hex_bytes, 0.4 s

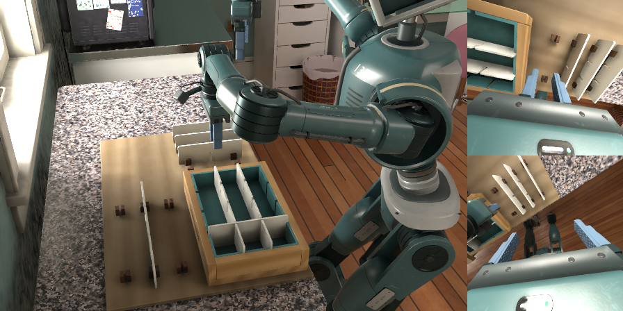R 23 495 1293, 0 100 0, 11 0 99, 110. L -42 663 1111, 0 100 -1, -22 1 98, 28. Base. Camera 773, 0 54 84, 100 0 0

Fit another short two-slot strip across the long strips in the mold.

800800800800800800000824C63863800800800BDF800800800
